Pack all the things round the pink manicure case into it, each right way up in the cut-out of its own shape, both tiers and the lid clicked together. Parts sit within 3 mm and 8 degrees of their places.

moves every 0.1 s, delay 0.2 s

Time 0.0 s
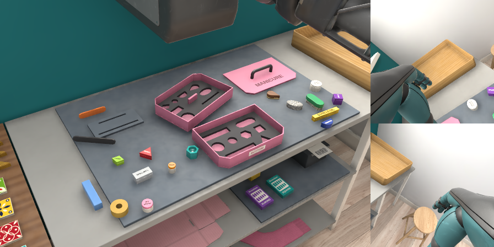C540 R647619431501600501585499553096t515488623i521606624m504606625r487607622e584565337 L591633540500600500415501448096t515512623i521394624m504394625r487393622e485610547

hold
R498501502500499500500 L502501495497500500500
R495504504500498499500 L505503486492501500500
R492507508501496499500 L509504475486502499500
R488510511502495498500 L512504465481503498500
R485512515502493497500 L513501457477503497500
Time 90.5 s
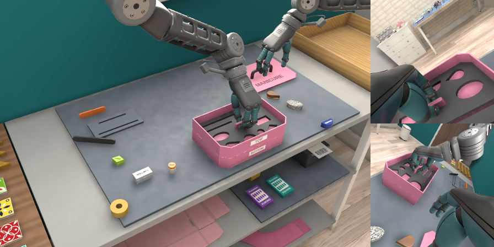C540 R569672524500600500415500447073t515503624i524591626m506591625r490540566e677611540 L539683465501600497442503581002t515463624i523446625m507445624r490457556e466584453

L500494501
L500492501
hold
hold
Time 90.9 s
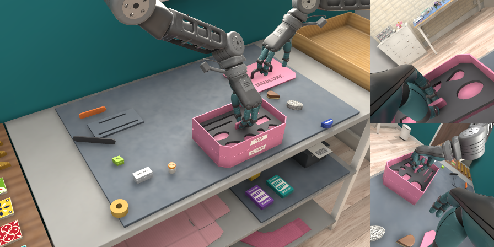C540 R570672524500600500415500447073t515503624i524591626m506591625r490540566e677611540 L539682465501600497442503581003t515463624i523446626m507444625r490457556e465584453

hold
hold
hold
hold
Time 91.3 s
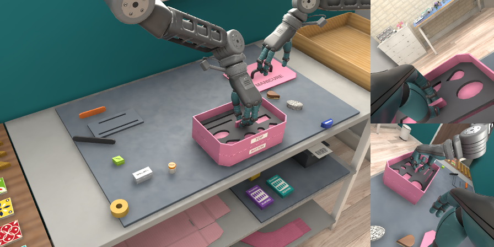C540 R570671524500600500415500447073t515503624i524591626m506591625r490540566e677611540 L539681465501600497442503581003t515463624i523446626m507444625r490457556e465583453

hold
L500500499
L500502499
L500503500
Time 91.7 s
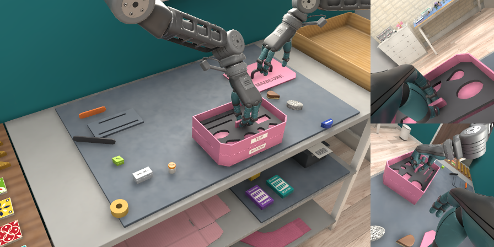C540 R570671524500600500415500447073t515503624i524591626m506591625r490540566e677611540 L539681465501600497442503581003t515463624i523446626m507444625r490457556e465583453

L500501500
L500498500
hold
hold
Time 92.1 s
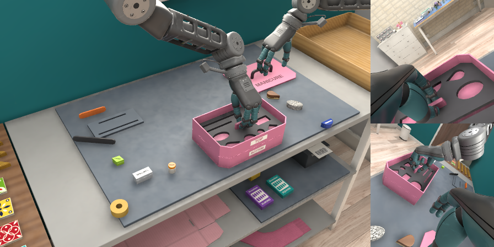C540 R570671524500600500415500447073t515503624i524591626m506591625r490540566e677611540 L539683465501600497442503581003t515463624i523446626m507445625r490457556e465584453

L500501500t502485495i499508497m499506497
Lt501495499i500503499m500502499
Lt500501500i500499500m500499500
Lt500503500i500497500m500497500
Lt500505500i500495500m500495500
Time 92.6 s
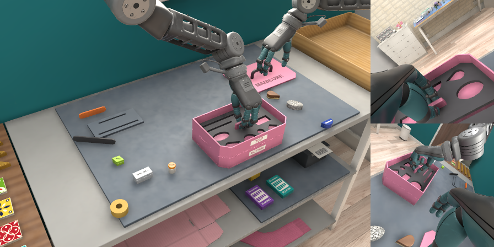C540 R570671524500600500415500447073t515503624i524591626m506591625r490540566e677611540 L539683465501600497442503581004t515464624i524445626m507444625r490457556e465584453

Lt500506500i499492500m500494500r500502504
Lt500503500i500494500r500503506
Lr500502508
hold
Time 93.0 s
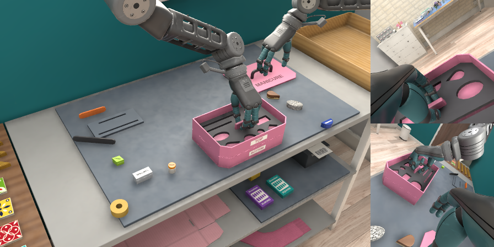C540 R570672524500600500415500447073t515503624i524591626m506591625r490540566e677611540 L539683465501600497442503581016t515470624i523439626m507438625r490458558e465584453

L500497501r500500504
L500494501
L499489500
L499485500
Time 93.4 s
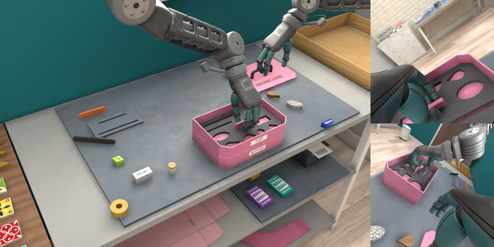C540 R570672524500600500415500447073t515503624i524591626m506591625r490540566e677611540 L539682465501600497442503581018t515470624i524437626m507437625r490460565e465584453

L499482500
L500482500
L500488500
hold
